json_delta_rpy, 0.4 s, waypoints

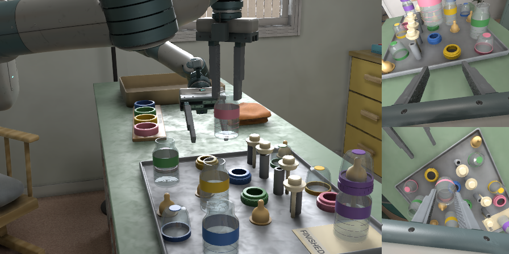R 603 -306 199, 0 -1 -100, 71 -71 1, 42. L 608 -164 50, -13 -86 -50, -99 14 0, 76. Base. Camera 260 -1221 442, 26 91 -31, 96 -28 -2

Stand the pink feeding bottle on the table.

{"right": {"position": {"x": 3.8, "y": 119.0, "z": -15.8}, "rotation": {"roll": 0.8, "pitch": 0.0, "yaw": 5.8}, "grip": 0.30}, "left": {"position": {"x": 0.0, "y": -0.1, "z": 0.0}}}
